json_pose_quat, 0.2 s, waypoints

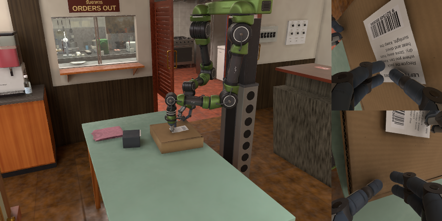R 267 -113 103, 50 2 -87, 87 3 50, 11, tips 0 -15 145, 12 13 146, -12 14 147. L 380 -16 95, -31 -52 -80, 41 68 -60, 6, tips 0 12 146, 12 -11 147, -12 -11 147. Base. Camera 1014 1479 805, -34 -88 -34, -93 37 -2
{"right": {"position": [0.267, -0.113, 0.103], "rotation": [0.179, 0.670, 0.696, 0.187], "gripper": 0.011, "thumb": [0.000, -0.015, 0.145], "index": [0.012, 0.013, 0.146], "middle": [-0.012, 0.014, 0.147]}, "left": {"position": [0.380, -0.016, 0.095], "rotation": [0.085, -0.256, -0.913, 0.306], "gripper": 0.006, "thumb": [0.000, 0.012, 0.146], "index": [0.012, -0.011, 0.147], "middle": [-0.012, -0.011, 0.147]}, "base": [0.000, 0.000, 0.000]}

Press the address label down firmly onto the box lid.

{"right": {"position": [0.267, -0.114, 0.096], "rotation": [0.178, 0.671, 0.696, 0.181], "gripper": 0.012, "thumb": [0.000, -0.015, 0.146], "index": [0.012, 0.014, 0.146]}, "left": {"position": [0.380, -0.015, 0.090], "rotation": [0.086, -0.255, -0.913, 0.305], "gripper": 0.026, "thumb": [0.000, 0.032, 0.150], "index": [0.012, -0.012, 0.147], "middle": [-0.012, -0.012, 0.147]}}
